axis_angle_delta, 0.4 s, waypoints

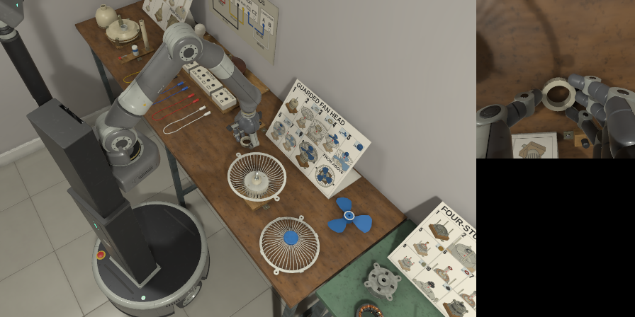R 533 -203 28, 0 0 -100, 35 94 0, 52, tips 0 -33 174, 30 28 176, 0 42 179, -30 29 176. Base. Camera -333 -897 1388, 45 39 -80, 65 -76 0

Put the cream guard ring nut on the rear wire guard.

position: -0.1 -0.1 5.9; rotation: -0.01 -0.05 1.00 1.5; gripper: 3.8; thumb: 0.0 0.4 0.0; index: 0.0 0.3 0.1; middle: 0.0 -1.3 -0.2; ring: 0.0 0.1 0.0
